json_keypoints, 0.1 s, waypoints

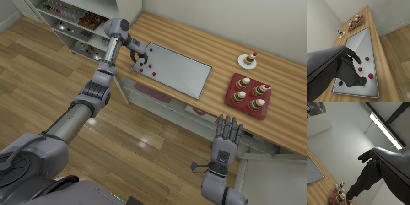R 416 -173 1003, 90 -3 -43, 42 30 86, 96, tips 15 -12 123, 26 105 124, 5 106 125, -16 106 122, -40 102 103. L 621 333 904, 0 0 -100, -40 92 0, 27, tips 15 -17 125, 23 -75 126, 5 -44 74, -11 -40 66, -27 -37 59. Base. Camera 210 26 1524, 32 17 -93, 46 -89 0
{"right": {"points": [307.9, -169.5, 1055.1, 391.5, -190.0, 953.3, 440.4, -155.4, 1052.5], "thumb": [15.0, -12.1, 123.1], "index": [25.9, 105.5, 124.4], "middle": [5.0, 106.4, 125.3], "ring": [-16.1, 106.2, 121.7], "little": [-39.7, 102.0, 103.2]}, "left": {"points": [621.4, 332.8, 1023.9, 611.9, 354.5, 903.9, 630.7, 311.2, 903.9], "thumb": [15.0, -17.2, 124.9], "index": [23.0, -75.1, 125.9], "middle": [5.0, -43.6, 74.2], "ring": [-11.3, -40.2, 65.8], "little": [-27.0, -37.4, 59.4]}, "base": [0.0, 0.0, 0.000]}

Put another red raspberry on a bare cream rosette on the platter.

{"right": {"points": [308.3, -170.0, 1055.3, 391.3, -190.5, 953.1, 440.8, -156.4, 1052.3], "index": [25.9, 105.4, 124.4], "middle": [5.0, 106.3, 125.3], "ring": [-16.1, 106.2, 121.8]}, "left": {"points": [624.5, 332.1, 980.2, 616.3, 349.7, 860.2, 632.7, 314.7, 860.2], "thumb": [14.6, -22.9, 124.9], "index": [22.0, -69.2, 125.9], "middle": [5.0, -43.7, 73.6], "ring": [-11.4, -40.2, 65.9], "little": [-27.2, -37.1, 59.5]}, "base": [0.2, -0.3, 0.000]}
